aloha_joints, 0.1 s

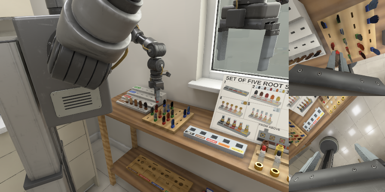R joints -30 140 50 117 -74 40 157, 431 -324 471, 0 0 -100, 0 -100 0, 110. L joints 91 34 -115 108 -66 -7 -23, 477 245 124, 1 0 -100, -10 -99 0, 11. Torso joints 826. Base. Camera 54 -639 584, 33 85 -41, 92 -38 -6
[1.592, 0.585, -2.008, 1.883, -1.154, -0.114, -0.402, 0.10, -0.516, 2.442, 0.876, 2.048, -1.299, 0.700, 2.738, 1.00, 0.826, 0.000, 0.000, 0.000]

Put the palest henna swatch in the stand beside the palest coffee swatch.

[1.617, 0.731, -2.046, 1.939, -1.140, -0.127, -0.684, 0.00, -0.516, 2.442, 0.876, 2.049, -1.299, 0.700, 2.738, 1.00, 0.826, 0.000, 0.000, 0.000]
